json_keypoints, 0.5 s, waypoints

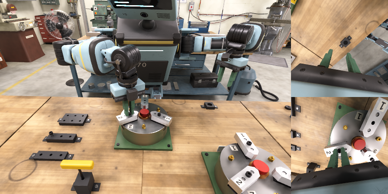R 566 -95 125, 0 -1 -100, -45 89 -1, 11. L 410 345 170, 0 0 -100, -90 -44 0, 44. Base. Camera 1016 -58 480, -84 5 -54, 5 100 2
{"right": {"points": [565.7, -94.0, 245.2, 573.0, -108.3, 125.3, 559.2, -81.0, 125.1]}, "left": {"points": [409.7, 344.7, 290.4, 381.5, 330.8, 170.3, 438.6, 359.0, 170.5]}, "base": [0.0, 0.0, 0.000]}

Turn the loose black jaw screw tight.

{"right": {"points": [565.8, -93.5, 244.4, 559.2, -101.6, 124.4, 572.5, -86.1, 124.4]}, "left": {"points": [409.7, 344.2, 290.9, 381.5, 330.7, 170.8, 438.4, 359.3, 171.1]}, "base": [-0.1, 0.2, 0.000]}
